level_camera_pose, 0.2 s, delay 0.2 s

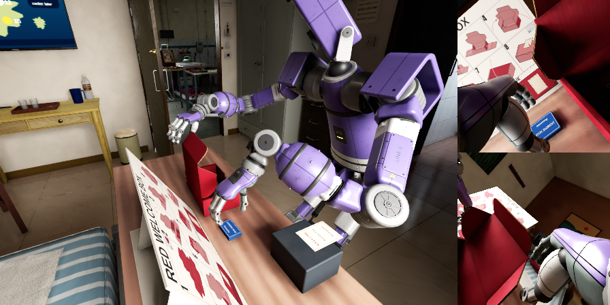R -179 318 768, -35 82 -46, -31 -56 -77, 53, tips 15 13 124, 21 81 125, 4 81 125, -13 82 122. L -6 428 513, 0 100 0, 91 0 42, 67, tips 15 -6 124, 21 -88 125, 4 -88 125, -13 -88 121. Base. Camera 1254, -1 43 90, 100 2 0
R455580442465582454469444423053t500500500i500500500m500500500r500500500 L499607378500600500591500542067t500500500i500500500m500500500r500500500 B500500500

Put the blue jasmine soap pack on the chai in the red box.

Rr500501500 L497608378500600500587500548067i500499500
